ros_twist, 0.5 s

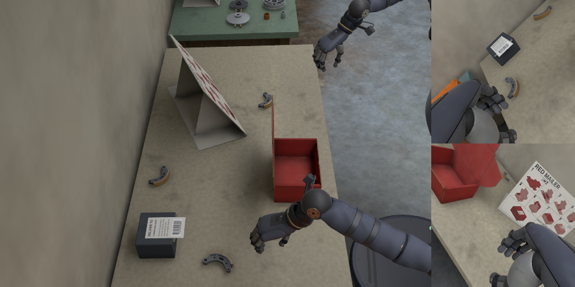R 417 -329 204, 0 0 -100, 87 50 0, 35, tips 15 22 124, 21 71 126, 5 72 126, -12 72 122, -27 75 109. L 558 418 143, 0 -1 -100, -100 0 0, 36, tips 15 -21 124, 21 -72 126, 4 -72 125, -13 -72 121, -28 -74 109. Base. Camera 504 1188 1251, 17 -70 -69, -98 -17 -7

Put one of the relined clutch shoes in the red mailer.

right_twist: {linear: {x: -0.002, y: -0.002, z: 0.001}, angular: {x: 0.00, y: 0.00, z: 0.00}}
right_gripper: {position: 0.035}
right_thumb: {thumb_x: 0.000, thumb_y: 0.000, thumb_z: 0.000}
right_index: {index_x: 0.000, index_y: 0.000, index_z: 0.000}
right_middle: {middle_x: 0.000, middle_y: 0.000, middle_z: 0.000}
right_ring: {ring_x: 0.000, ring_y: 0.000, ring_z: 0.000}
right_little: {little_x: 0.000, little_y: 0.000, little_z: 0.000}
left_twist: {linear: {x: 0.002, y: -0.003, z: 0.000}, angular: {x: 0.00, y: 0.00, z: 0.00}}
left_gripper: {position: 0.035}
left_thumb: {thumb_x: 0.000, thumb_y: 0.000, thumb_z: 0.000}
left_index: {index_x: 0.000, index_y: 0.000, index_z: 0.000}
left_middle: {middle_x: 0.000, middle_y: 0.000, middle_z: 0.000}
left_ring: {ring_x: 0.000, ring_y: 0.000, ring_z: 0.000}
left_little: {little_x: 0.000, little_y: 0.000, little_z: 0.000}
cmd_vel: {linear: {x: 0.255, y: -0.033}, angular: {z: -0.535}}
